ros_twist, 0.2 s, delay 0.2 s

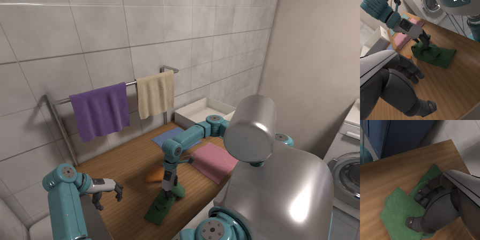R 425 65 50, 9 -33 -94, -24 91 -35, 35, tips 15 21 124, 21 72 126, 4 72 125. L 517 318 143, 0 1 -100, 18 98 0, 50, tips 15 -14 124, 21 -79 126, 4 -79 125. Base. Camera 30 456 762, 57 -64 -51, -75 -66 -1

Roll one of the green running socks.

right_twist: {linear: {x: -0.002, y: 0.006, z: 0.002}, angular: {x: 0.08, y: 0.03, z: -0.01}}
right_gripper: {position: 0.036}
right_thumb: {thumb_x: 0.000, thumb_y: 0.000, thumb_z: 0.000}
right_index: {index_x: 0.000, index_y: 0.000, index_z: 0.000}
right_middle: {middle_x: 0.000, middle_y: 0.000, middle_z: 0.000}
left_twist: {linear: {x: 0.000, y: 0.000, z: 0.000}, angular: {x: 0.00, y: 0.00, z: 0.00}}
left_gripper: {position: 0.050}
left_thumb: {thumb_x: 0.000, thumb_y: 0.000, thumb_z: 0.000}
left_index: {index_x: 0.000, index_y: 0.000, index_z: 0.000}
left_middle: {middle_x: 0.000, middle_y: 0.000, middle_z: 0.000}
cmd_vel: {linear: {x: 0.000, y: 0.000}, angular: {z: 0.00}}
